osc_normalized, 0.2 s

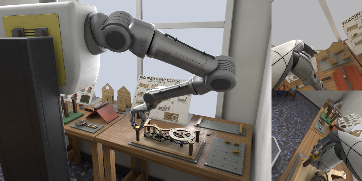R 405 -188 94, 1 6 -100, 24 97 6, 12, tips 16 35 134, 28 64 136, 5 64 134, -11 46 60. L 649 201 370, 0 0 -100, -100 0 0, 104, tips 9 10 133, 25 -112 135, 6 -113 135, -11 -113 131. Base. Camera -565 -525 607, 90 32 -29, 33 -94 -2

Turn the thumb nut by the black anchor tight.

[-0.002, -0.005, 0.000, -0.002, 0.005, -0.072, 0.99, -0.005, -0.002, 0.006, 0.000, 0.000, 0.000, 0.000, 0.000, 0.000, 0.000, 0.000, 0.000, 0.000, 0.000, 0.000, 0.000, 0.000, 0.000, -1.00, 0.000, 0.000, 0.000, 0.000, 0.000, 0.000, 0.000, 0.000, 0.000, 0.000, 0.000, 0.000, 0.000, 0.000, 0.000]
